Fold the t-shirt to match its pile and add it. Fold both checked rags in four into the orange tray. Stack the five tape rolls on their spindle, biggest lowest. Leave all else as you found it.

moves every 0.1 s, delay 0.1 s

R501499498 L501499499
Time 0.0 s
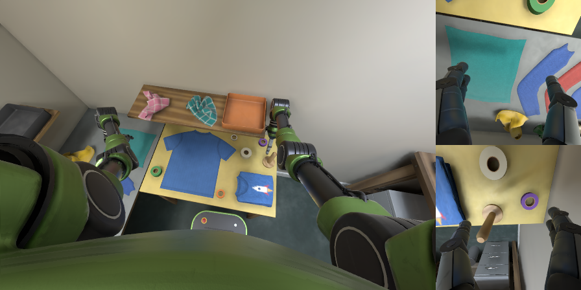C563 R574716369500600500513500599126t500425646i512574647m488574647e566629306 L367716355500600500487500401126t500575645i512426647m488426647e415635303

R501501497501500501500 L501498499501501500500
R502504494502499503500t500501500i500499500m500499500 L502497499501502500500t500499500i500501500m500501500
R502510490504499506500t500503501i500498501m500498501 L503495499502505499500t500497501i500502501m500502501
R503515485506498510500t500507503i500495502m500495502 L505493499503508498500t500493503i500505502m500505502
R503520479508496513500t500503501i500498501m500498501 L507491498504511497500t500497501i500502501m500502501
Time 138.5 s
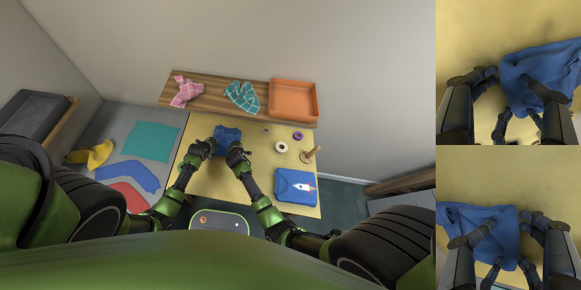C563 R528722347500597523485522404037t500472645i512526646m488526646e559654240 L499721352515597517547477585037t500528645i512474646m488473646e450654249

R500501501t500506499i500496499m500495499 L501500501t500494499i500504500m500504500
Rt500512497i500491498m500491498 Lt500488496i500508498m500508498
R501500502t500519494i500485497m500485496 L501500502t500481493i500514496m500514496
Rt500520492i500483495m500483495 L501499501t500482494i500514496m500514496
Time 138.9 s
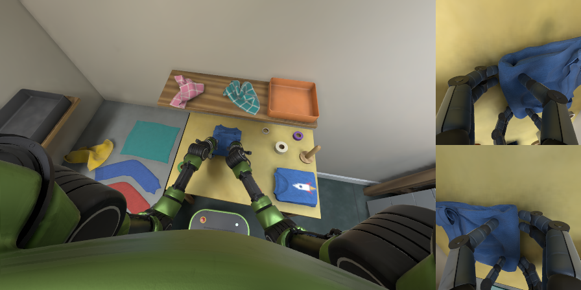C562 R528722348500597523485522404025t500479643i512521645m488521645e559654241 L499722353515597517547478586025t500521644i512479645m488478645e451654250

R501499501t500515494i500486496m500486496 L501499501t500485494i500513496m500513496
R500500501t500509498i500491498m500491498 Lt500490497i500510498m500510498
R500501502t500503501i500496500m500496500 L501500501t500495499i500506499m500506499
R500501503i500496500 L502500501
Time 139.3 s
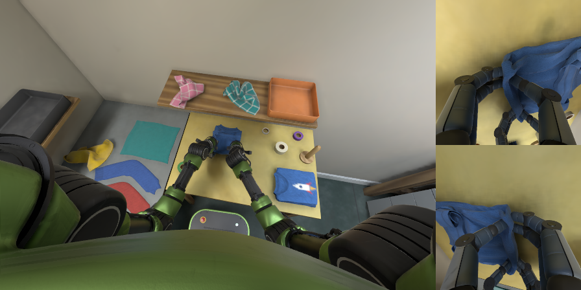C563 R528722348500597523485522404004t500491640i512512643m488511643e559654241 L499721353515597517547478585004t500510640i512488643m488488643e451654250

R500502503m500496500 L502500502t500495499i500506499m500505499
R500501502t500504499i500494499m500495499 Lt500493498i500507498m500507498
R500501501i500495499 L501500502
R501500501t500510496i500491497m500491497 Lt500488495i500511496m500511496
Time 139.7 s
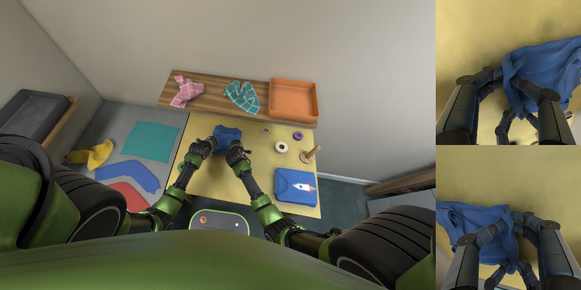C563 R528722350500597523485522404004t500490642i512512644m488511644e558654242 L500722354515597517547478585004t500510641i512488644m488489644e451654251

R501500502i500490497 L501500502t500487494i500512496m500511496
Rt500513494i500488495m500488495 Lt500486494m500512496
R500501502t500514493i500487495m500487495 L501500502i500513495
R500501501t500515493 L501500501m500512495
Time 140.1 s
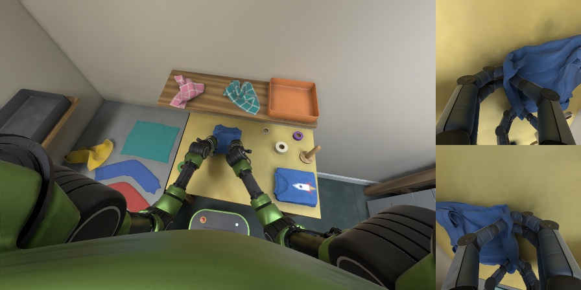C562 R528722350500597523485522404003t500491642i512511645m488510644e558654243 L500722355515597517547478585003t500509642i512488645m488489644e451654252

R500500501 L502500501t500485493i500514495m500513495
R501500501i500487495 L502500501
R501501502
L501500501i500514494
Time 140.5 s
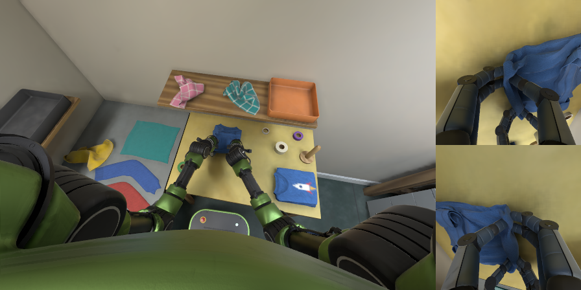C563 R528722351500597523485523404002t500491642i512511645m488510644e558654243 L501722355515597517547478585003t500509642i512489645m488489645e452654252

Rm500487495
hold
L500501500
hold
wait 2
